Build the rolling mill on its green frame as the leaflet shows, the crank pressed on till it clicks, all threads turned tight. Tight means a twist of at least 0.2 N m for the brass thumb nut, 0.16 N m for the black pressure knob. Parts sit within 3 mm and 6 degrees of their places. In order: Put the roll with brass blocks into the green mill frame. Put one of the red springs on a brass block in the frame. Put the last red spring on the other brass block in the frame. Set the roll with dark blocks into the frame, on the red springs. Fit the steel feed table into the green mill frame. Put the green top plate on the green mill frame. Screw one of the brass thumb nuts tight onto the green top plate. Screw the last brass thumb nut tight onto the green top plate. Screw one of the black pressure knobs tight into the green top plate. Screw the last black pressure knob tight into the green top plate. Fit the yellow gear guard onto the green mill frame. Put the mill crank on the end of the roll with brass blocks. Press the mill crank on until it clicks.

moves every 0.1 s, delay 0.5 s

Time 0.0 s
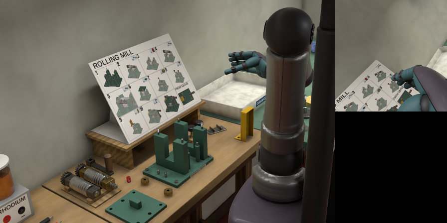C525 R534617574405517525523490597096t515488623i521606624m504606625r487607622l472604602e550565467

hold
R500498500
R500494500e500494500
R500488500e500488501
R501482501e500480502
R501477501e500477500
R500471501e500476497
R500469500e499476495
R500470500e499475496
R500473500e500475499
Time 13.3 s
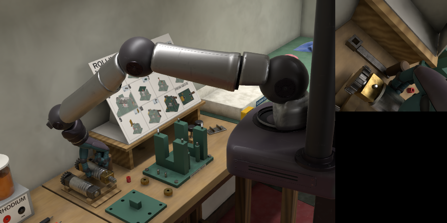C525 R420692544498597478566518573031t516525624i523570625m507572626r490542556l478542551e470584501

hold
hold
hold
hold
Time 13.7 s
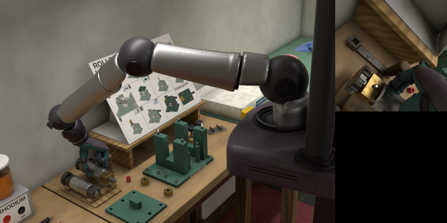C525 R420692544498597478566518573031t516525624i523570625m507572626r490543556l478542551e470583501

R504485502500498500500
R506475503500495500500
R512460506500489500500e508462498
R519451508500483500500e513450496
R532446511500474500500e521436494
R543445514500467499500e530430492
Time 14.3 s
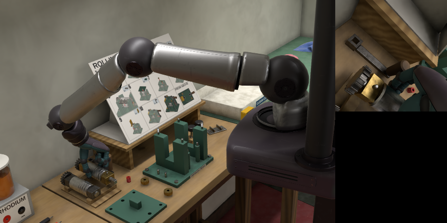C525 R420692544498597478566518573031t516525624i524570625m507572626r490543556l478542551e470583501

R554449517501460499500e537429495
R560455519501457499500e543434499
R565463520501455499500e547440504
R567469520501454499500
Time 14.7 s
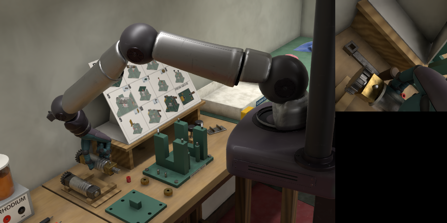C525 R425680546501597478554518582031t516525624i524570625m507572626r490543556l478542551e474567499

R569476519501454499500
R570481519501455499500
R571489519501457500500
R569495519501461500500
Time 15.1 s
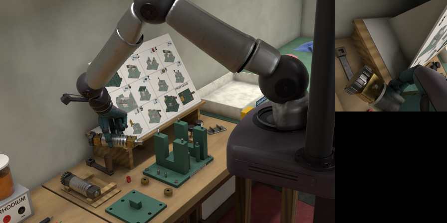C525 R443665552512597481511517598031t516525624i524570625m507572626r490543556l478542551e489543498

R561505516501467500500
R549513513500475500500
R532518508500484500500e489514517
R518517505500491501500e480518509
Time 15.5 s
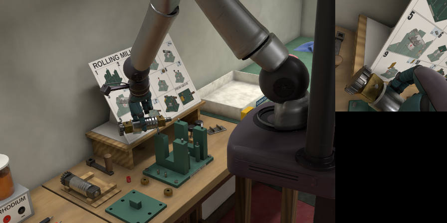C525 R467658560521597492458517589031t516525624i524570625m507572626r490543556l478542551e505529503

R508510500e483514502
R503502499e494507501
Re500501501
Re502500502
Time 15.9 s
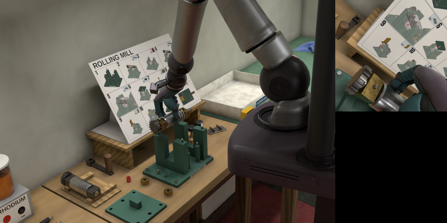C525 R488662567523597501428516567031t515525624i524570625m507572626r490543556l478542551e509529512

Re503499502
Re503499502
Re503499502
R500496499e503500501
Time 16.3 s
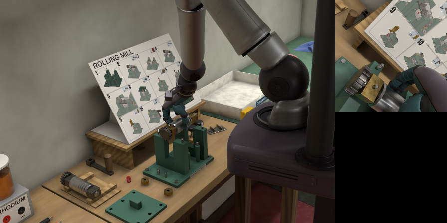C525 R491666567522598502424516563031t515525624i524570625m507572626r490543556l478542551e504532513

R500496498e502500500
Re501500501
Re502500501
Re503499502
Rt502535486i498481494m498478491e503499502
Re503499502
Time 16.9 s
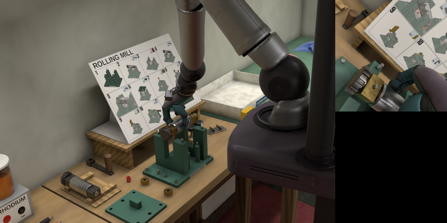C525 R491667568522598502424516563031t515525624i524570625m507572626r490543556l478542551e504532512

Re503499502
Re503499502
R500497499e502501500
R501499499501500500500e497504499
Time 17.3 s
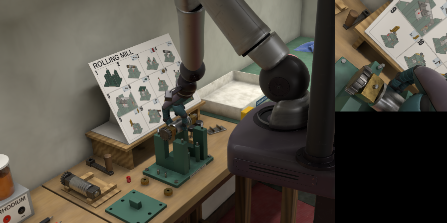C525 R491667567522598502424516563031t515525624i524570625m507572626r490543556l478542551e503532512

R501501499e494507499
R501502499e493507500
R500503499e493508501
R500504499e494509502
R501508499e490512502
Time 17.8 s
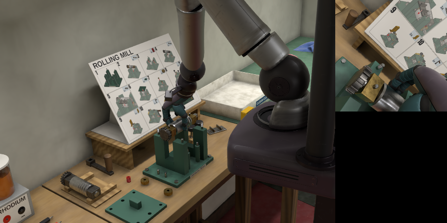C525 R491667567522598502424516563031t515525624i523570625m505572626r490543556l478542551e503533512

R501514499e485519503
R501520499e480525504
R501524500e478529505
R501525499t501535486e478531505
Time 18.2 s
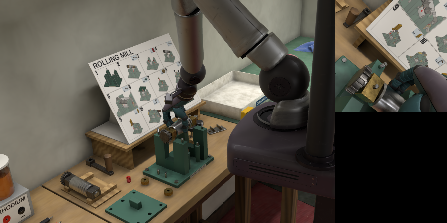C525 R491669567522597503424515563031t515524624i523570625m505572626r490543556l478542551e499536512

R501525500e480531505
R501521499501500501500e484527504
R501515499
R501509499
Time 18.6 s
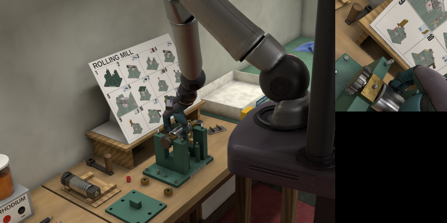C525 R491676567522597503424515563031t515525624i523570625m505572626r490543556l478542551e492544513

R500506499
R500503500
hold
hold
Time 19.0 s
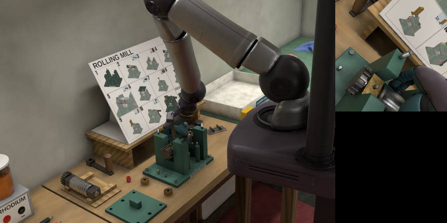C525 R491686567522598503424515564031t515525624i523570625m505572626r490543556l478542551e485554514

R501496499
hold
hold
R501500499t500518495i499490498m500488496
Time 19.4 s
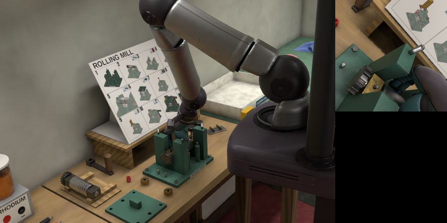C525 R491690567522598503424515563031t515525624i523570625m505572626r490543556l478542551e483557515

Rt501500500i500499500m500499500
Rt500498500i500502500m500502500
Rt500496500i500504500m500504500
Rt500491500i500509500m500508500r500499502l500499501
Ri500509500m500507499r500500504l501497503
Rt501495500i500503500m501503499r500499504l500499504
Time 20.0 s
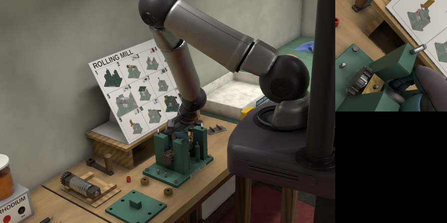C525 R491690567521598503424514564032t514524624i523570625m505572626r490543556l478542551e483557515

Rm501499499r500498506l501499503
R501496500t500501500r500498505l501499506
R501490500r500500503
R501481500r500500502
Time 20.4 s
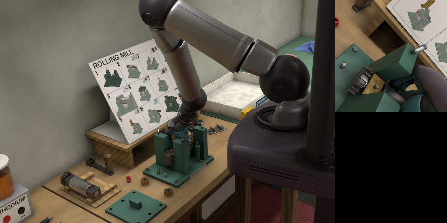C525 R491690567521598504424514564045t514517624i523577626m505578626r490542557l478541551e483557515

R501472500r500500502
R502464500
R502457500
R502453500
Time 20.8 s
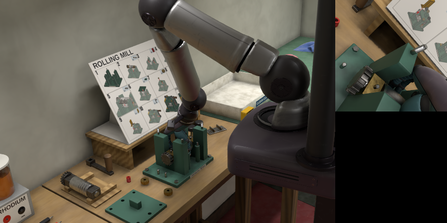C525 R491689567522598503424515563049t515515624i523579626m506579625r490540564l479539557e484556515

R501452500
R501457500
R501466501
R501478501
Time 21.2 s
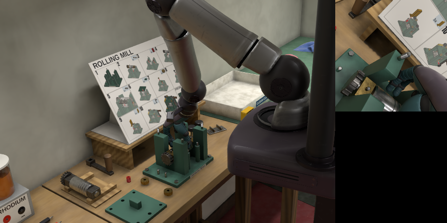C525 R491679567521598504424514564048t515515624i523578626m506579625r490541566l479539559e492544513

R501488500
hold
hold
hold
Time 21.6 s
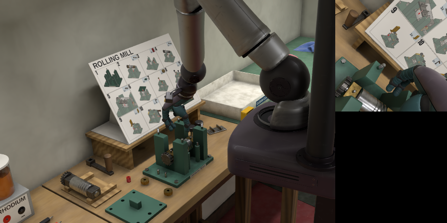C525 R491664567521598504424514564048t515515624i523578626m506579625r490541566l479539559e508529511

R499498493500499500500t500506500i500494500m500494500
R495497485501497501500t500512500i500488500m500488500
R489501474504493506500t500505500i500495500m500495500
R484507468508488512500t501510499i500495499m500496499r500500499l500500499
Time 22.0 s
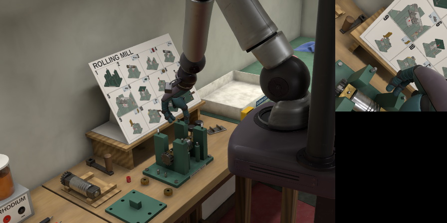C525 R491660567522598504424514563048t515515624i523578626m506579625r490541566l479539559e512526512

R478513466514482519500t500503500i500497500m500496500r500499500l500501500e449531473
R474516469519478525500e451542500
R469521473522475527500t500506498i500496499m500496499e448557519
R463526476520472524500t502521494i499489497m499491497r500500497l500500498e447569525
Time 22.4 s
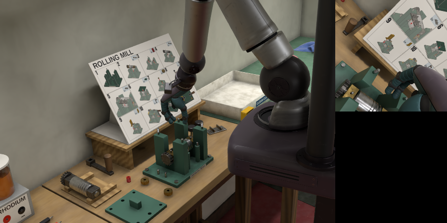C525 R489659563519598505422512561031t515524624i523570626m506570625r490541566l479539559e510526507

R454531479514471513500t500503500i500498500m500498500r500501500l500499500e457559512
R447534482506473500500t500505499i500497499m500496499r500501498l500500499e473538498
R445535487497477486500t499488504i501506502m501505502r500500502l500500501e489513488
R448534493492481475500t499491502m500504501
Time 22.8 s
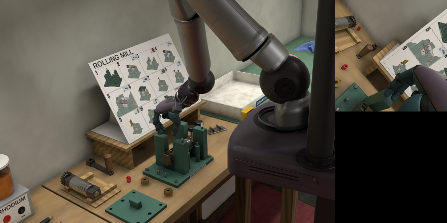C525 R478665552490596525410481539023t515528624i523566625m506566625r490540566l479540559e493539502

R457532500493486475500
R466530504495489480500
R479527505497493488500t500499500
R488522503498495495500
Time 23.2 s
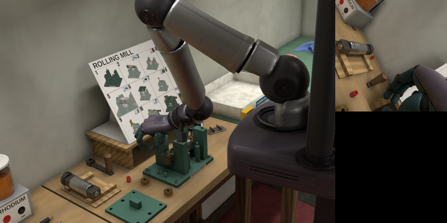C525 R460676545476593528404473506011t515536623i523562624m506562624r490540564l478539558e481555503

R496514502
hold
hold
hold
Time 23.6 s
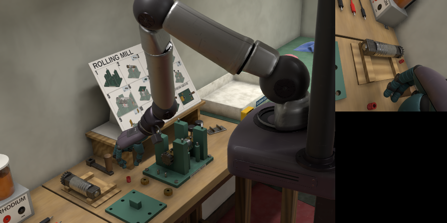C525 R448688545497598520400499492023t515528624i524566626m506566625r490540566l478539559e480557505

hold
hold
hold
R502499501
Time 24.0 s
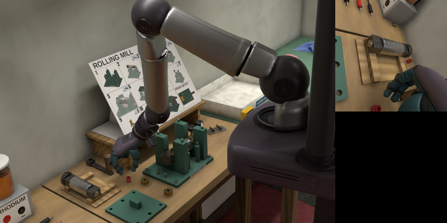C525 R446692546498598519400500490023t515527624i524566626m506566625r490540566l478539559e479560507

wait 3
R501506501
R501513502
R502518502
R501517502
R501515501
R501512501
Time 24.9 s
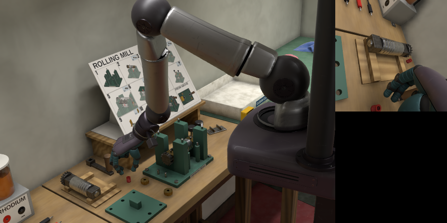C525 R447692546498598519400500490023t515527624i524566626m506566625r490540566l478539559e479560507

hold
R501503501
hold
hold
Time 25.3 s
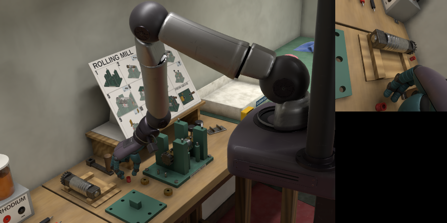C525 R447697546498598519400500490023t515527624i524566626m506566625r490540566l478539559e477566508

hold
R501499499
Rt500505500i500494499m500496500
hold
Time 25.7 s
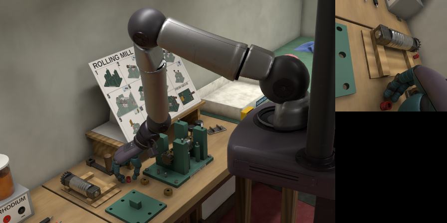C525 R447700547498598519400500490023t515527624i524566626m506566625r490540566l478539559e476568509

Rt500505500i500494500m500496500
Rt500504500i500496500m500495500
Rt500504500i500496500
Rt500504500i500495500m500495500
Rt500505500i500495500m500495500
Rt500499500m500501500
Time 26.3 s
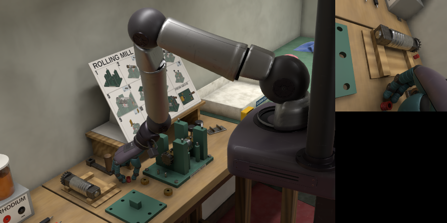C525 R447700546498598519400500490015t515532624i524561625m506563625r490540566l478539559e476568509

Rt501505498i499499499m500499499r500500499
Rt501509497i499498499m500497498r500500497l501500498
Rt501508498i499499499m500497499
Rt500505499i499497499r500500497l501500497
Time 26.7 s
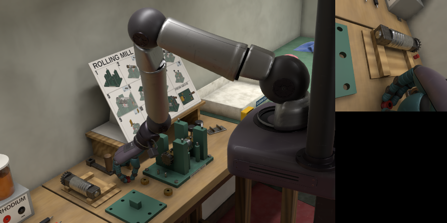C525 R447700546498598519400500490007t515535625i524557626m506558625r490540566l478539559e476568509

Rm500497499r500500497
Rl500500498
Rr500501498l500501498
hold
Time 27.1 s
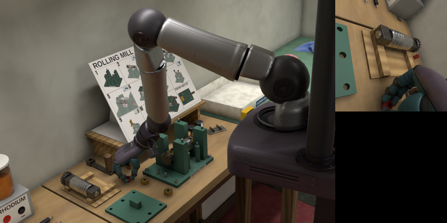C525 R447700546498598519400500490006t515536624i524556626m506558625r490540564l479539558e476568509

hold
R502495500
R502490499
R501486499
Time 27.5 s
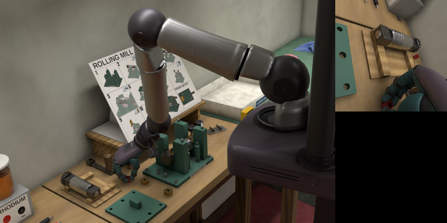C525 R447700546498598519400500490006t515536624i524556626m506558625r490540561l479540555e476568509

R501486499
R501490499
hold
hold
hold
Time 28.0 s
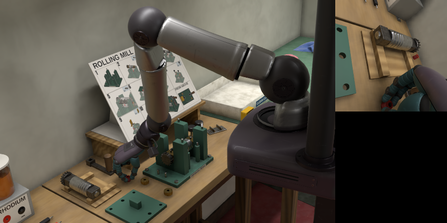C525 R447698546498598519400500490006t515536624i524556626m506558625r490541560l479540554e477566508

R504490500500502500500
R508480500500505500500e506482491
R516468501500514500500
R525461502500523500500
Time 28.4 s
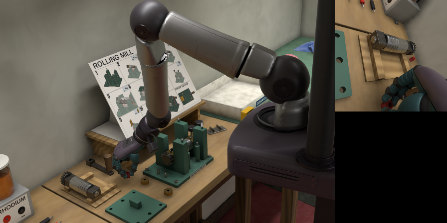C525 R447695546498598519400500490006t515536624i524556626m506558625r490541560l479540554e478563508

R534457504500533500500
R540456507500540500500
R543457511500545499500t500506498r500501499
R543460514500547499500m500497499l500500499
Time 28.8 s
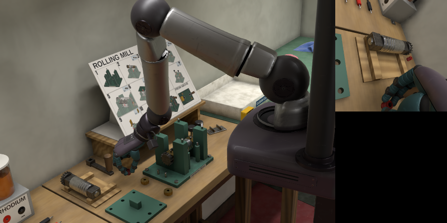C525 R449690546499598519400500497006t515536624i524556626m506558625r490541560l479540554e480558505

R543464516500548500500t500507498r500501498
R542467518500549500500m500496498l500501499
R541469521500549500500l500501499
R539471524500548499500i499496499
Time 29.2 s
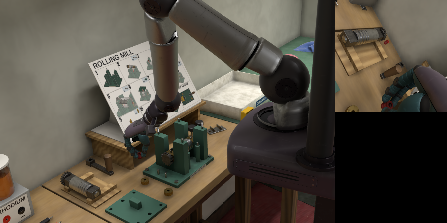C525 R462675548507598517408500540006t515536624i524556626m506558625r490541560l479540554e487544495

R539474528500548499500
R539478532501548499500e484521481
R539486538501549499500
R537497542501548499500
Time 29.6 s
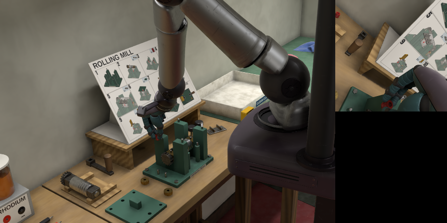C525 R476663554516598510445500584006t515536624i524556626m506558625r490542558l478541553e493538481

R532516542501548499500
R525534537500545500500
R517546527500538500500
R511549517500530500500
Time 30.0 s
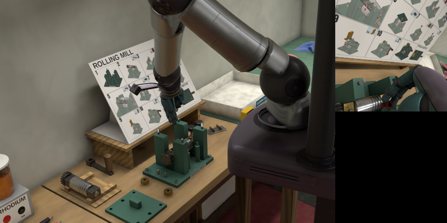C525 R489655564519598499500501600005t515536624i524556626m506558625r490542558l478541553e489543474

R506541509500521500500
R504530504500513500500
R502517502
R501508500500502500500
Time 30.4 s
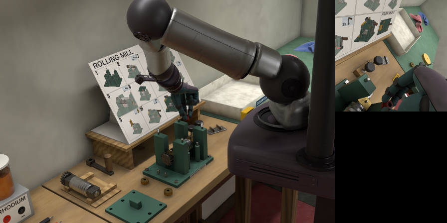C525 R498664577516598490552500585005t515536624i524556626m506558625r490542558l478541553e476561486

hold
hold
hold
R501500502
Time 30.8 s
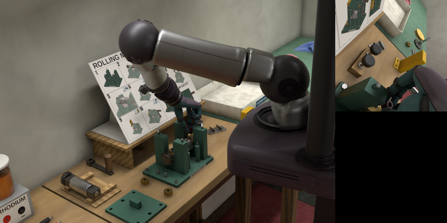C525 R499676579514598487568500573005t515536624i524556626m506558625r490542558l478541553e471573492

R501502503
R501504502
R501505501
R501505500
R501505500
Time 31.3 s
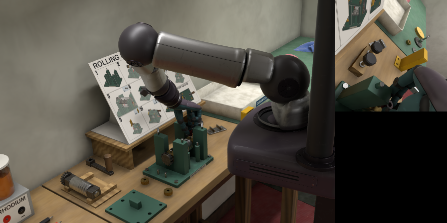C525 R499677579514598487568500573005t515536624i524556626m506558625r490542558l478541553e471574493

R501504500
hold
hold
hold
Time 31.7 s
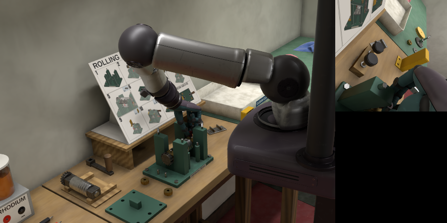C525 R499679580514598487568500573005t515536624i524556626m506558625r490542558l478541553e471575493

Rt500505498i500498499m500498499r500501499
Rt500502500i500499500m500499500r500500499
Rt500499500i500501500m500501500r500499500
Rt500497500i500503500m500503500r500499501
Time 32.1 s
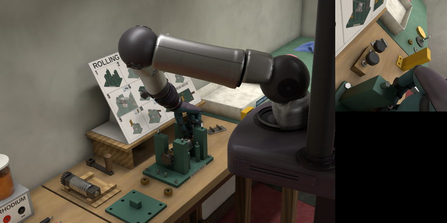C525 R499680580514598487568500573005t515536624i524556626m506558625r490542558l478541553e471576494

Rt500496500i500505500m500505500
Rt500496500m500504500
Rt500498500i500504500m500501500r500500501l500499501
Rr500500503l500500503
R501498500r500500504l501498505
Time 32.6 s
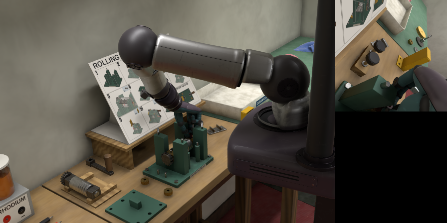C525 R499680580514598487568500573008t515535625i524557626m506559625r490541558l478541553e471576494

R501493500r500500504
R501486501r499500503l500500502
R502476501l500500502
R502469500r500500502
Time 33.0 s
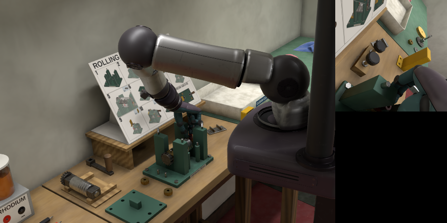C525 R499680580514598487568500573016t515531624i524562626m506562625r490541559l478541553e471576494

R502469499i500499500
R501474500
R501484500r500499501
hold
